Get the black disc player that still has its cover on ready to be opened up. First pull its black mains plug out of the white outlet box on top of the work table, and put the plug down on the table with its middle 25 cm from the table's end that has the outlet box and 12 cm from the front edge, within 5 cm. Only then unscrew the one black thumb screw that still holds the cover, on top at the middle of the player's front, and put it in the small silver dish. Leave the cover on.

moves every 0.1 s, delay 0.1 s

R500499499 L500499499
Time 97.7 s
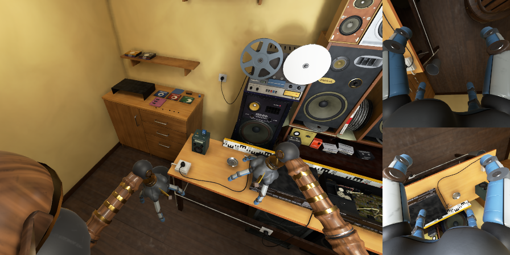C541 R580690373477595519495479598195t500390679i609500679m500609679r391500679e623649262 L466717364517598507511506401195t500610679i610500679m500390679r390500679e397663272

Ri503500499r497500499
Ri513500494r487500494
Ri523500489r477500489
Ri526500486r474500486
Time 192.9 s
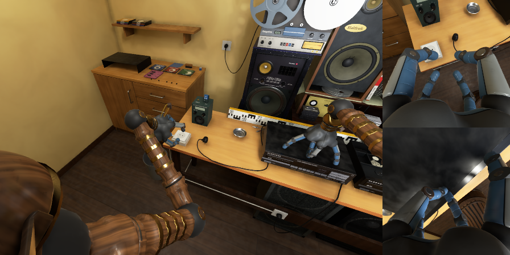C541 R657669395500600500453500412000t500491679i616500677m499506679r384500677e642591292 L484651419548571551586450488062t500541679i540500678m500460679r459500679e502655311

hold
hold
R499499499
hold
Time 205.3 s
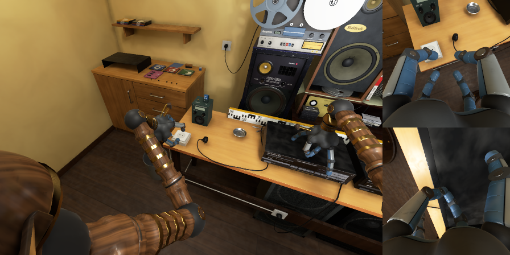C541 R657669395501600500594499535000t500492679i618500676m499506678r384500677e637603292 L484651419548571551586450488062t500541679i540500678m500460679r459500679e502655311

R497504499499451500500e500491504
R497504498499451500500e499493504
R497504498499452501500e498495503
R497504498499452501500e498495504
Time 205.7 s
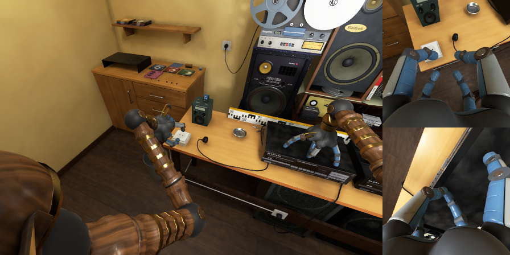C541 R657669395501600500546499589000t500492679i615500677m498506678r384500677e638600292 L484651419548571551586450488062t500541679i540500678m500460679r459500679e502655311

R497504498499451501500e498494504
R498504498500451501500
R498504498500451500500
R498504498499452500500
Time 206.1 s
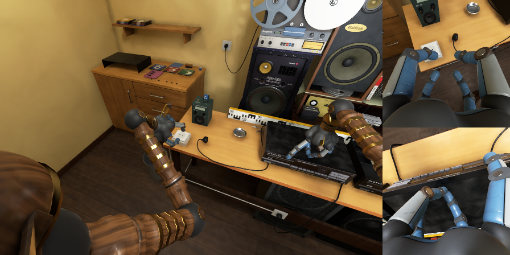C541 R657669396500600501476499597000t500491679i615500677m498506678r384500677e640598292 L484651419548571551586450488062t500541679i540500678m500460679r459500679e502654311

R498504498499452500500
R498504498499451500500e498494504
R499504497499451500500e499493504
R499504497499452500500e498495504
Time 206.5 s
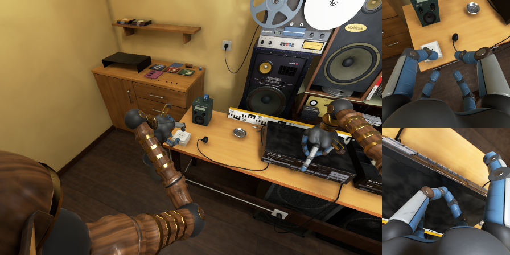C541 R657669396501600500413501549000t500491679i615500677m498505678r384500677e641595292 L484650419548571551586450488062t500541679i540500678m500460679r459500679e502654311

R499504498500452501500
R499504498500451501500
R499504498500451500500
R499504498500452500500
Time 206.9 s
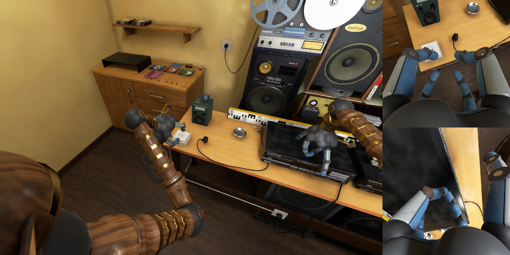C541 R657669396500600500402500478000t500491679i615500677m499505678r384500677e641594292 L484650419548571551586450488062t500541679i540500678m500460679r459500679e502654311

R500504498500452500500e498495504
R500504498500451500500e498494505
R500504499500451499500e497496505
R499502499500464499500e498494505
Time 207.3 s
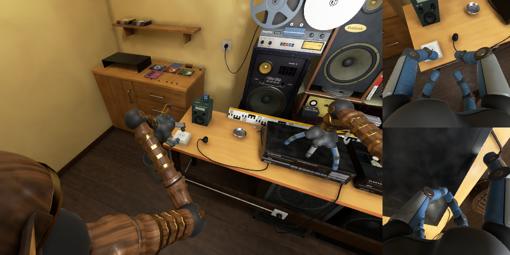C541 R657669395500600500434500425000t500491679i615500677m499506678r384500677e642592292 L484651419548571551586450488062t500541679i540500678m500460679r459500679e502654311

R499498499500484500500
R500497499
hold
R499497498
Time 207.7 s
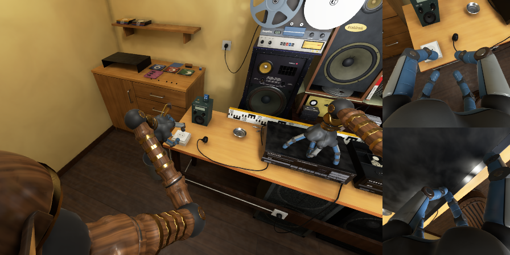C541 R657669395500600500453500412000t500491679i615500677m499506679r384500677e642590291 L484651419548571551586450488062t500541679i540500678m500460679r459500679e501654311

hold
hold
hold
R499499499500520500500
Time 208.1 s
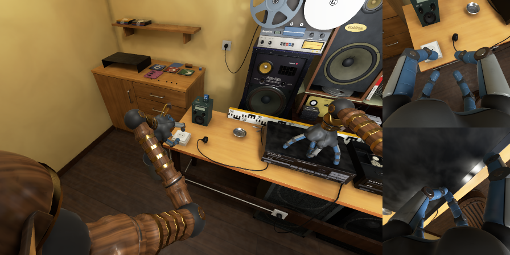C541 R657668395500600500453500412000t500491679i615500677m499506679r384500677e643590291 L484651419548571551586450488062t500541679i540500678m500460679r459500679e502654311

R499499499500540500500
R499499499500547500500
R499499499500547500500t500505497i496500502m501493496r504500502
R498500499500547500500t500503498i504500498m501496497r496500498
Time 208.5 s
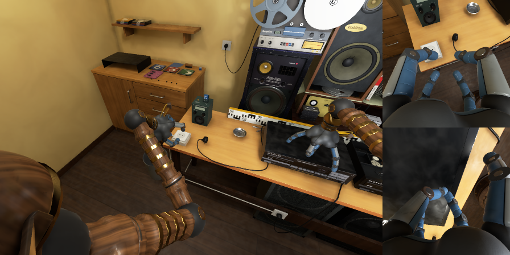C541 R657668395500600500413500451000t500491679i615500677m499506679r384500677e642591291 L484651419548571551586450488062t500541679i540500678m500460679r459500679e502654311

R498500499500548500500i510500496m501497498r491500496
R499499499500548500500t500503498i513500494r487500494
R499499499500547499500i511500494r489500494e494501506
R498499499500547500500i507500496r493500496
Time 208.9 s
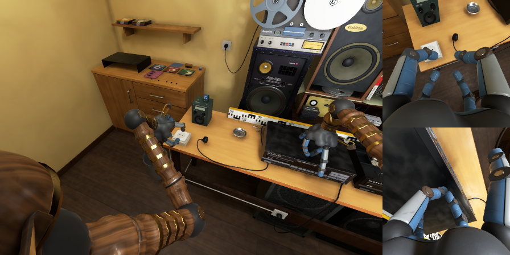C541 R657669395500600500405500530000t500491679i626500672m499507679r374500672e641595291 L484651419548571551586450488062t500541679i540500678m500460679r459500679e501655311

R499498499500547500500t500503498i505500497r495500497
R499499498500547500500r497500498
R499499499500547500500e494502505
R499499499500547500500t500502498i501500499r499500499
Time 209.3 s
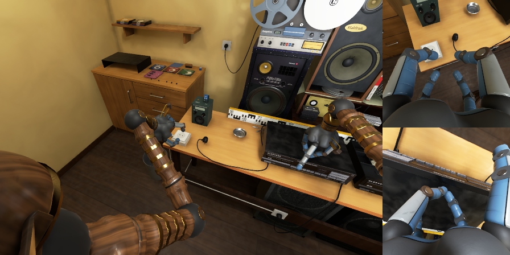C541 R657668395500600500441500581000t500491679i630500670m499507679r370500669e640597291 L484651419548571551586450488062t500541679i540500678m500460679r459500679e502655310

R499499499500547500500
R499499499500547500500
R499499499500547500500m501497498e494502505
R499499499500548500500
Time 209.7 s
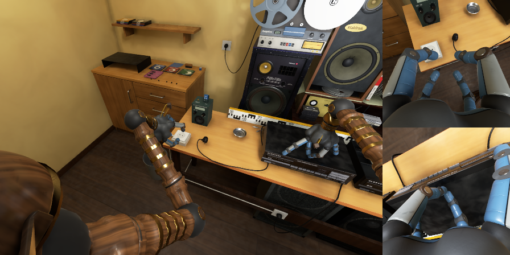C541 R657668395500600500509500600000t500490678i631500669m499506678r369500669e639599291 L484651419548571551586450488062t500541679i540500678m500460679r459500679e502654310

R499499498500548500500
R498499498500547500500
R498499499500547500500e493502505
R499499499500547499500
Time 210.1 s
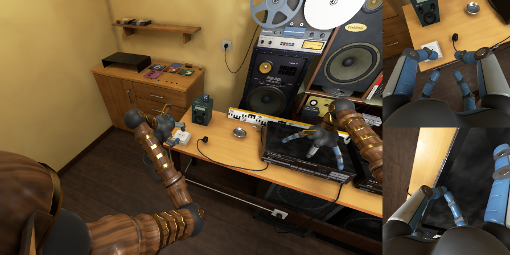C541 R657668395500600500579500561000t500490678i631500669m499506678r369500669e638601292 L484650419548571551586450488062t500541679i540500678m500460679r459500679e502654311

R499499499500547499500
R498499499500547500500e493502505
R499499499500547500500
R499498499501547500500m500498498
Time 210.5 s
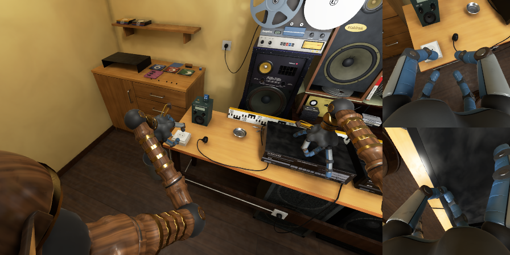C541 R657668395500600500600500493000t500490678i631500669m500506678r369500669e636603293 L484651419548571551586450488062t500541679i540500678m500460679r459500679e502654311

R499499499501548500500e485514507
R499499499500549499500
R498501498499549499500
R498499499500549499500
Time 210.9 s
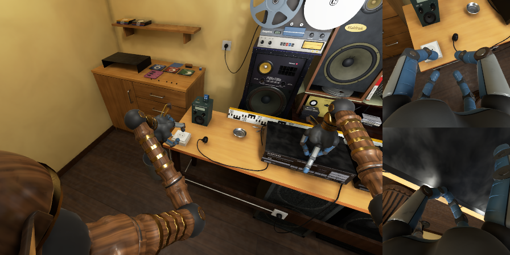C541 R657669395500600500568500427000t500490678i631500669m499507678r369500669e631609294 L484651419548571551586450488062t500541679i540500678m500460679r459500679e502655310

R499499499500549500500e493501504
R499499499500549500500
R499500499500544499500
R498503499500526499500
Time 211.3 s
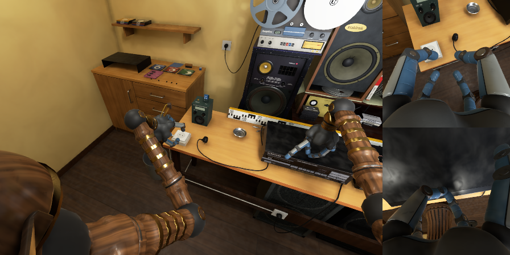C541 R657669395500600500502500400000t500490678i631500669m499507678r369500669e629611295 L484651419548571551586450488062t500541679i540500678m500460679r459500679e502654311

R499505499500504500500
R499503498500478500500
R499503499500458500500t500506497m501493496
R500502500500450500500t500508496i495500503m501489495r505500503e509487498
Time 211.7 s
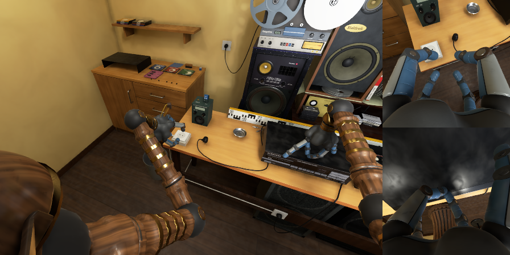C541 R657669395500600500517500402000t500490678i631500669m499506677r369500669e629611295 L484651419548571551586450488062t500541679i540500678m500460679r459500679e502655311

R499502499500449500500t500509496i492500505r508500505e512485498
R499503499500449500500i492500505m501488494r508500505
R499503500500449501500i491500505r509500505
R499503500500450501500i493500504r507500504e503492501
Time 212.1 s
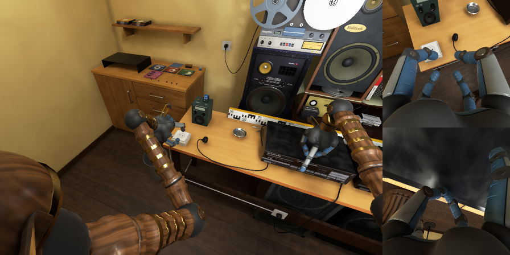C541 R657669395501600499586499449000t500491678i623500674m499506678r377500674e633607294 L484651419548571551586450488062t500541679i540500678m500460679r459500679e502655311

R498503500500451501500i494500503r506500503
R498503499500451501500t500509496i496500502m502488494r504500502
R498503499500451501500
R498503499500451501500i498500501r502500501e501492502
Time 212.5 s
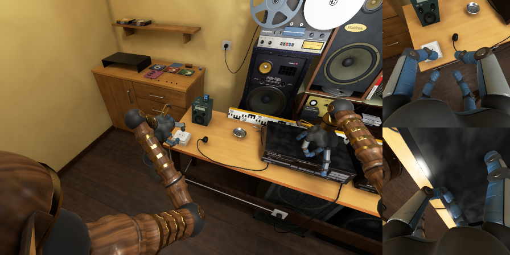C541 R657669395501600500599500510000t500491679i617500677m498506678r383500677e635604293 L484650419548571551586450488062t500541679i540500678m500460679r459500679e502654311

R497504499500451501500t500509495
R497504499500451500500
R497504499500452500500
R497504499500452501500e500494504
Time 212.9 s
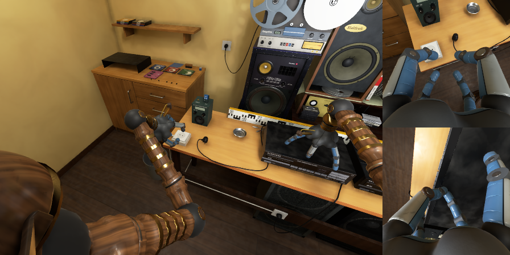C541 R657669395501600500567499574000t500492679i616500677m498506678r384500677e637602292 L484651419548571551586450488062t500541679i540500678m500460679r459500679e502655311

R498504498499451501500m502488493e500492504
R498504498499451501500e499492504
R498504498500452501500e499495503
R498504498500452500500e499496503
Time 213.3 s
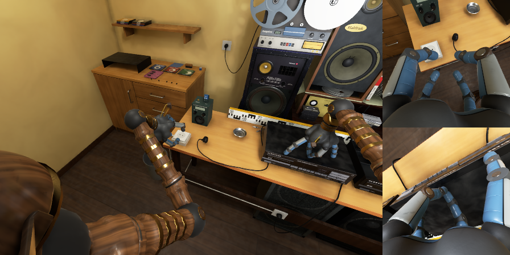C541 R657669395500600500492500600000t500491679i616500677m498505678r384500677e639599292 L484651419548571551586450488062t500541679i540500678m500460679r459500679e502655311

R497504498499451500500e498494504
R498504498499451500500
R498504498499451501500
R498504498500452501500
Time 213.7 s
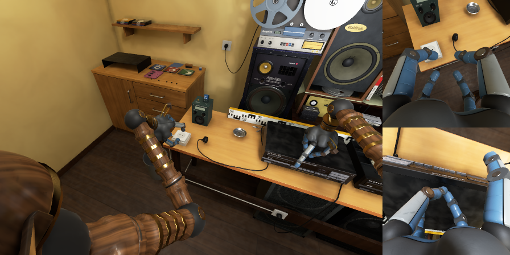C541 R657669396500600500428500569000t500491679i616500677m498505678r384500677e640596292 L484651419548571551586450488062t500541679i540500678m500460679r459500679e502654311

R499504498500452500500
R499504497500451500500e499495504
R499504498499451500500e497494503
R499504498499452500500e496496505
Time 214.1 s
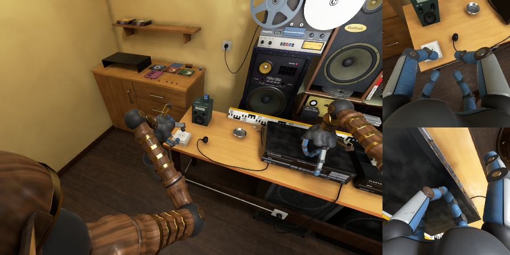C541 R657669396500600500401500513000t500491679i616500677m498505678r384500677e641595292 L484651419548571551586450488062t500541679i540500678m500460679r459500679e502655311

R499504498500452500500e498497504
R499504498500451500500
R499504498500451500500
R499504498500452500500
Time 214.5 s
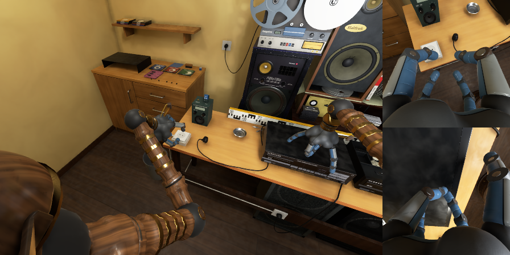C541 R657669396500600500423500436000t500491679i616500677m499505678r384500677e642593292 L484650419548571551586450488062t500541679i540500678m500460679r459500679e502654311

R500503498500458500500e499493504
R500499499500476500500
R499497499500492500500
hold
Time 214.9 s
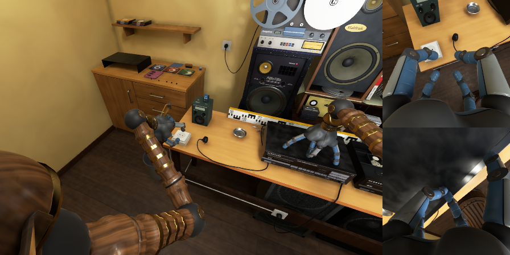C541 R657669395500600500453500412000t500491679i616500677m499506679r384500677e642590291 L484651419548571551586450488062t500541679i540500678m500460679r459500679e502654311

hold
hold
hold
R499498499500520500500t500509495i501500499m501489493r499500499
R499499499500540500500t500503497i510500495m501496496r490500495
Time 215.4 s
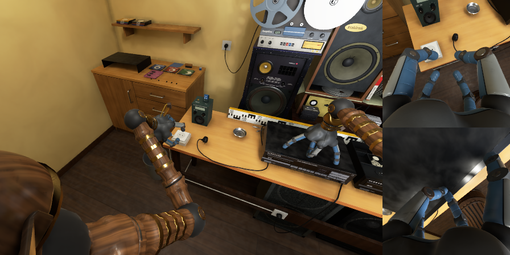C541 R657668395500600500450500413000t500491679i616500677m499506679r384500677e642591291 L484650419548571551586450488062t500541679i540500678m500460679r459500679e502654311

R499499499500547500500t500495499i523500486m501507499r477500486
R499499499500547500500t500490499i523500486m501512500r477500486
R499499499500547500500t500491500i520500486m501512501r480500486
R498499498500548500500i512500490r488500490
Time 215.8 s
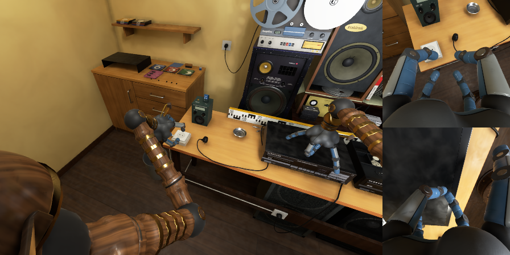C541 R657668395500600500406500467008t500485678i637500665m500512677r363500665e641594291 L484650419548571551586450488062t500541679i540500678m500460679r459500679e502654311

R499499499500548499500e494502505
R499500499500547500500i502500498r498500498
R499499499500547500500
R499499498500547500500i503500497r497500497
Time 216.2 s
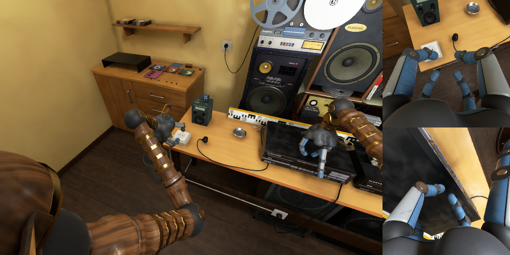C541 R657668395500600500405500530018t500481679i642500661m500519679r358500661e641595291 L484651419548571551586450488062t500541679i540500678m500460679r459500679e502654311

R499498499500547500500i505500496r495500496e494501506
R499499499500547500500
R499499499500547500500
R498500499500547500500i501500499r499500499
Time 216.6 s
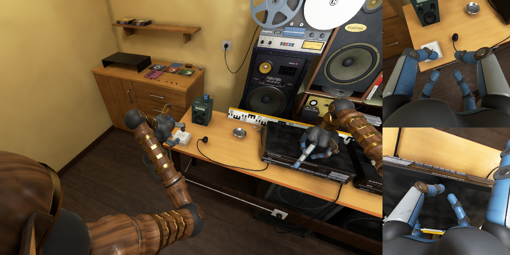C541 R657668395500600500449500586018t500481679i645500659m500519679r355500659e640597291 L484651419548571551586450488062t500541679i540500678m500460679r459500679e502655311

R499499499500547500500e494502506
R499499499500547500500
R499499499500547500500
R498500499500547500500
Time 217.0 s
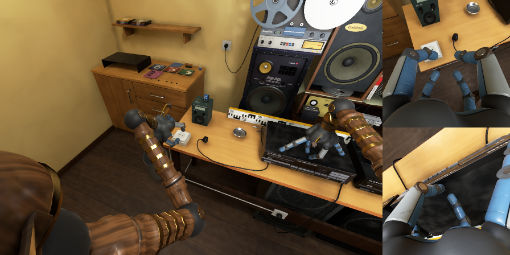C541 R657668395500600500528500596018t500481679i646500657m500519679r354500658e638600292 L484650419548571551586450488062t500541679i540500678m500460679r459500679e502654311

R498501498500547500500e493504505
R499500499500547500500
R500500499500547499500
R498501499500547499500e493503504
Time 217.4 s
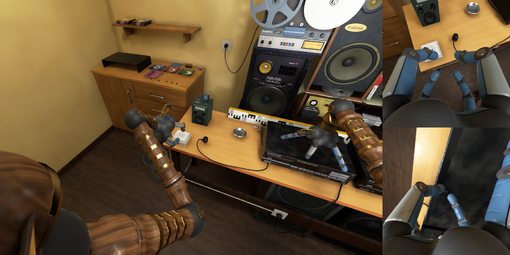C541 R657669395500600500584500554018t500481679i646500658m500519679r354500658e636603292 L484651419548571551586450488062t500541679i540500678m500460679r459500679e502654311

R498501499500547500500
R499500499501547500500
R499500498500547500500
R499500498500548500500e493502505
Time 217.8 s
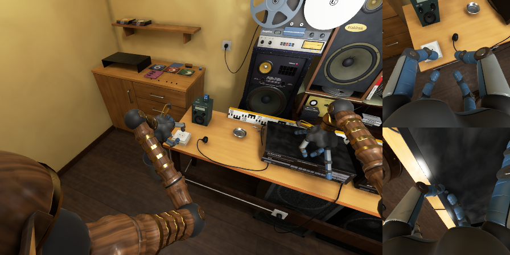C541 R657670395500600500600500493018t500481679i646500658m500519679r354500658e635605292 L484651419548571551586450488062t500541679i540500678m500460679r459500679e502654311

R499501499500549499500
R499501499500549499500
R498501499500549500500
R499500499500549500500t500504500m500496500
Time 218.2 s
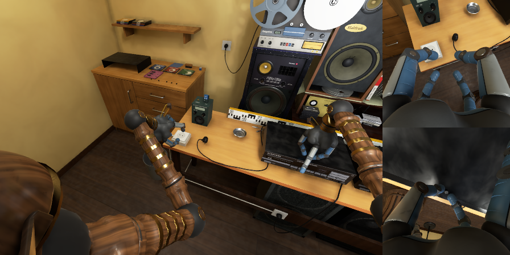C541 R657671395500600500568500427018t500481679i646500658m500519679r354500658e632608293 L484651419548571551586450488062t500541679i540500678m500460679r459500679e502655310

R499500499500549499500
R499501498500544499500t500505500m500495500
R498500499500526499500t500505500m500495500
R499499499500504499500t500501500m500495500
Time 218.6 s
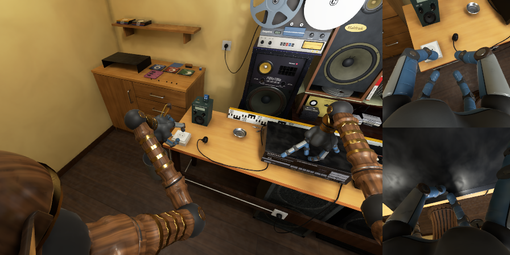C541 R657671395500600500497500400010t500485679i646500658m500515679r354500658e629612294 L484651419548571551586450488062t500541679i540500678m500460679r459500679e502655310

R499499499500478500500t500499500m500495500
R499499499500458500500t500503498m500496497e506490500
R500499499500450500500t500507496i496500503m501493495r504500504
R500499499500450500500t500510495i493500506m501488492r507500506e507488501
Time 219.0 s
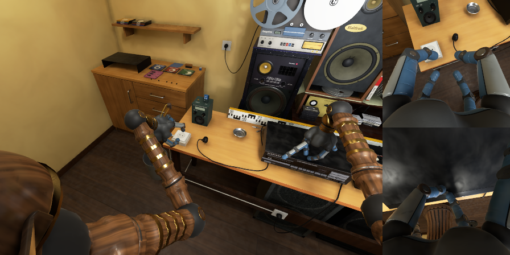C541 R657671395500600500527500404007t500486679i646500658m499512680r354500658e630610294 L484651419548571551586450488062t500541679i540500678m500460679r459500679e502655311

R500499499500451500500t500508496i492500506r507500506
R500498499501452500500i492500506r508500506
R499498499500452501500i492500506r508500506
R499498499500453501500i492500505m503489493r508500506e503488504
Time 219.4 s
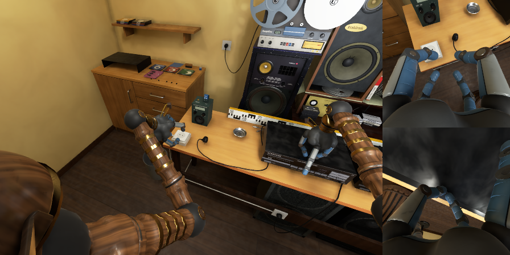C541 R657671395501600500590499457004t500488678i637500665m498512678r363500665e634607293 L484650419548571551586450488062t500541679i540500678m500460679r459500679e502654311

R499498500500453500500i492500505r508500505
R499498500500453500500i492500505r508500505
R499498500500453500500i492500505m503489494r507500505
R498498500500453500500i492500505r508500505
